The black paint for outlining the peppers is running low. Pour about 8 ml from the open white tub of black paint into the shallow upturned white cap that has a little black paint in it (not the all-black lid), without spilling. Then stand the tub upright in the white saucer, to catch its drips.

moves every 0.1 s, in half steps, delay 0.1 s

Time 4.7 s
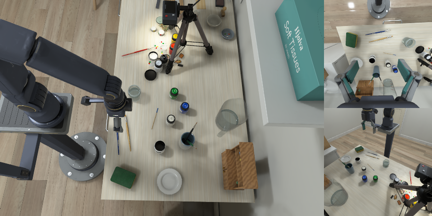C568 R472699319500600500502500600096e413596325

hold
R500502500497496500500
R503506500494490500500
R503514500489484503500
R504522498485476505497
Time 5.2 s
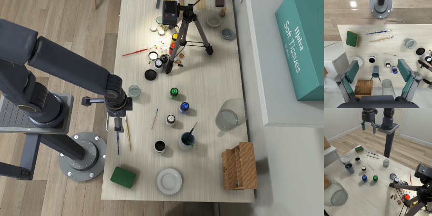C568 R472700319500600497496503600096e414596325

R507526498479466505500
R508530497473458505500
R510534498469456507500
R510536498469454507497
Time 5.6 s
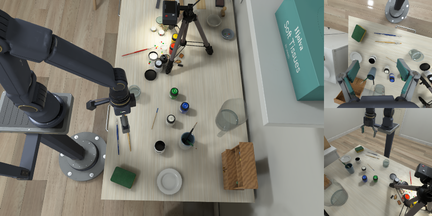C568 R474706318499598479469520593093e421597327

R511534497471454508500
R513534495471454508500
R513534495471454506500
R511534497471454506497
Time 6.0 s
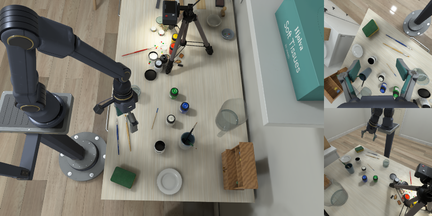C568 R476714318504590457438536570090e432601331

R514532497471454508500
R514532497471454508497
R514532497471454506500
R515532498471454506500
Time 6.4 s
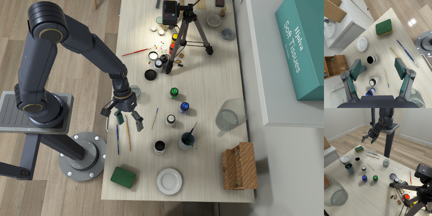C568 R479722317517579441417544535084e442606339

R517532496469454507500
R517532496471454508497
R517532496471452508500
R517532496472452507497
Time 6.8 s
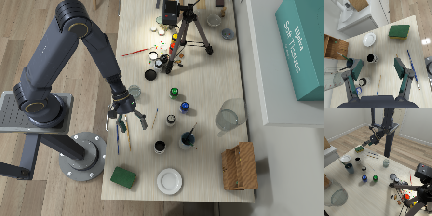C568 R483729316535566434409542493081e451616351

R518532495471454506500
R518532495469454507500
R520532496471454508500
R520532496471454508496
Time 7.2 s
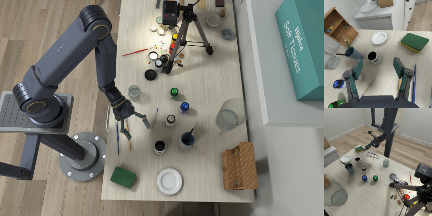C568 R487736315556553436417531453079e460630361

R518530495472454507500
R518530495472454507500
R518528495472458507500
R517524496476462505497
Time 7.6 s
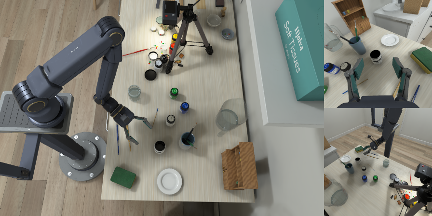C568 R491743314573544448438512423075e467648368

R515522495482470505500
R517524494489482503500
R517522494493490502500
R514518494
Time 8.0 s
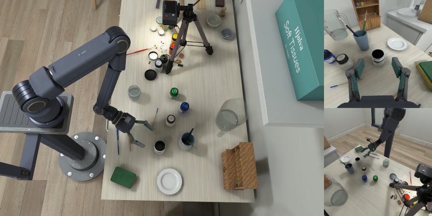C568 R495748313581541458454501411072e470661370

R508512494
hold
hold
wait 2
R506508497
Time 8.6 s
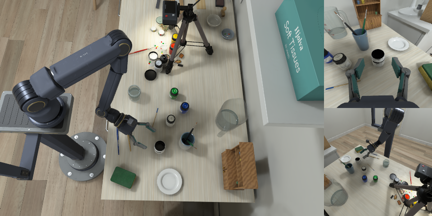C568 R496750312581541459455500411072e471664369

R511518494
R522530488
R532538483
R537538480
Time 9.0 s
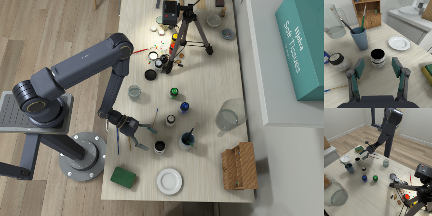C568 R499754310581541458455500411072e472668368

R539536478
R535530483
R529520486
R521512489
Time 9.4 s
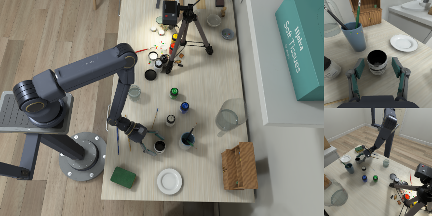C568 R507762306582540459455500411072e475674363

R512508492
R506504497
hold
hold
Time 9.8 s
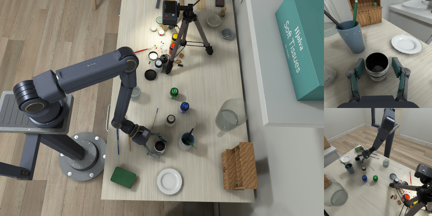C568 R511764304581541459455500411072e476675361

R500500500500500500472
hold
hold
hold
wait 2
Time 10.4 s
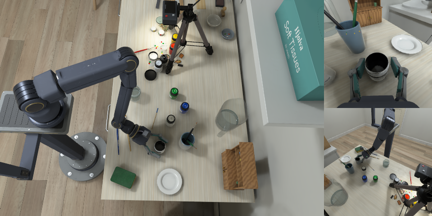C568 R511764304581541459455500411062e476675361

hold
hold
hold
hold
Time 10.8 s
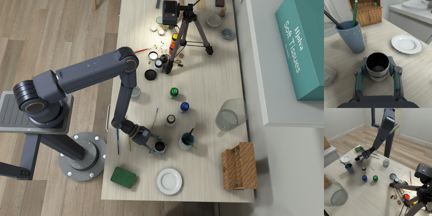C568 R511764304581541459455500411048e476675361

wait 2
R500490503
R497478506
R494464516
R490452529500498500500
R487448550500492500500e473448538
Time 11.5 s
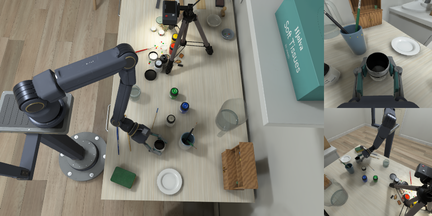C568 R510760306581541459455500411048e475671363

R486450569501488499500
R484456580500486497500
R484464586499486499500
R483472590500486500500
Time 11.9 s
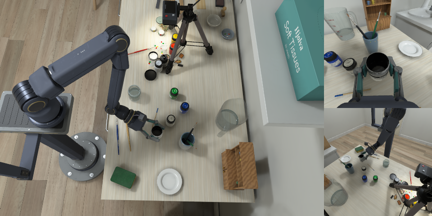C568 R506749320585541465462500408048e468659371

R483478593500486500500
R481482594500486500500
R481486594500486500500e448474539
R481490594500486500500e452478535
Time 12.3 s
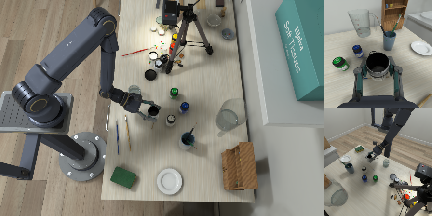C568 R502743340588541474472500404048e458650380

R481494594500486500500e472476513
R480498596498486509500e482468499
R480500596494484516500e487460488
R480504596490484523500e484458485
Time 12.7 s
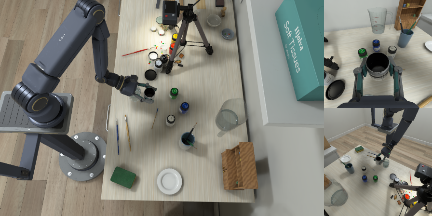C568 R498742361589543483482498402048e450644384

R480506593487486529500e481458488
R479510594487486532500e492466482
R480512596490486532500e498476485
R483516593490486532500
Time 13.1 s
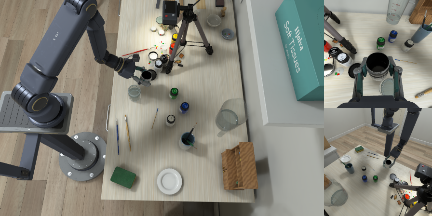C568 R493743382580559487494487401048e447636381

R483518593490486532500
R483522593492486533500
R486528590492486533500
R492532582493488531500
